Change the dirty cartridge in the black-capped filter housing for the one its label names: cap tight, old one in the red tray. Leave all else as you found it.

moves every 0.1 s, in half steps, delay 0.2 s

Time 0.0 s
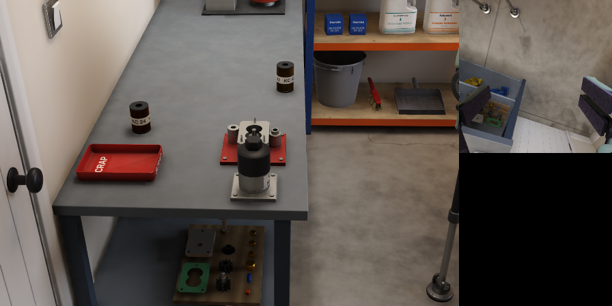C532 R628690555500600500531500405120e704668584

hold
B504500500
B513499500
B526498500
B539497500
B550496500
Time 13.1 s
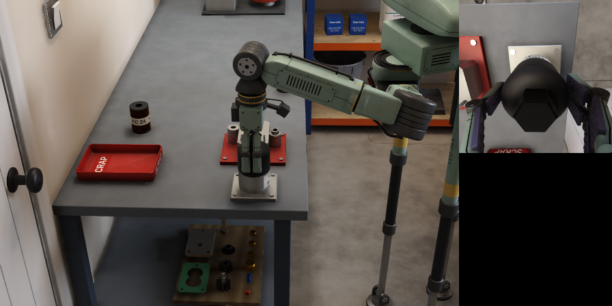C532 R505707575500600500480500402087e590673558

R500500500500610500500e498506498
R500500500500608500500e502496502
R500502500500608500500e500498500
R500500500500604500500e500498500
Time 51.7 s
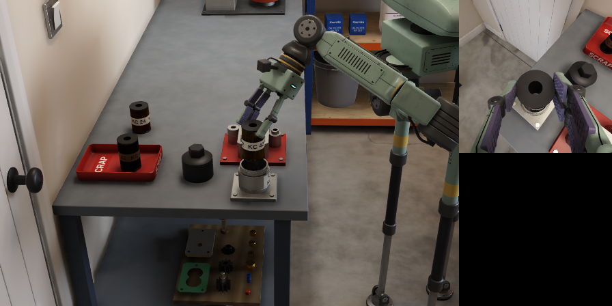C532 R506686576446576463444500583051e610679556

hold
R500504500
R500522500
R500542500500498502500
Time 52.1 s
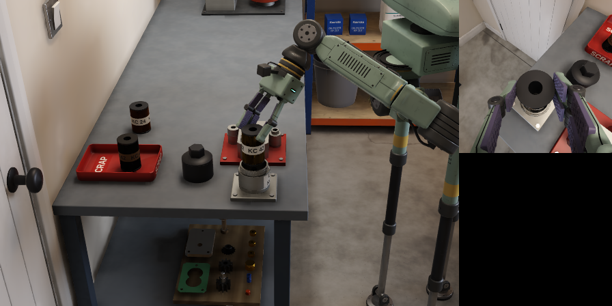C532 R506689575446576463443500582051e610680555

R500550502
R500550500500500500500
R500542500
R500536500
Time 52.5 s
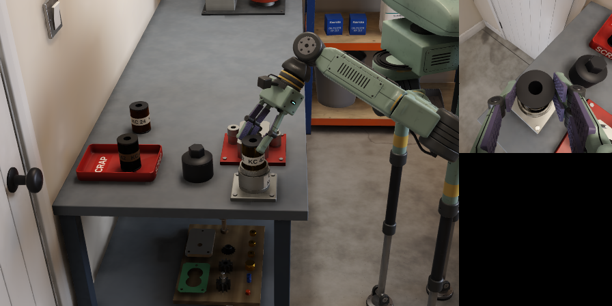C532 R506698575446575462443500582051e611684554

R500524500
R500514500e506498501
Re504494502
hold
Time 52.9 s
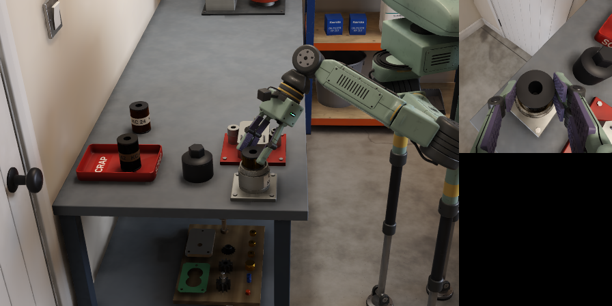C532 R506704575446575463443500582051e612689554

hold
R500502500500500500518
hold
hold
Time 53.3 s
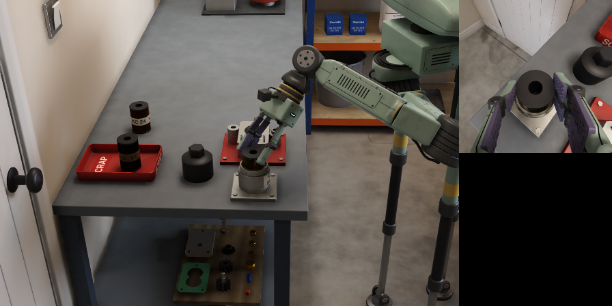C532 R506704575446575462443500582051e613688554

hold
hold
hold
R500496500502500500529
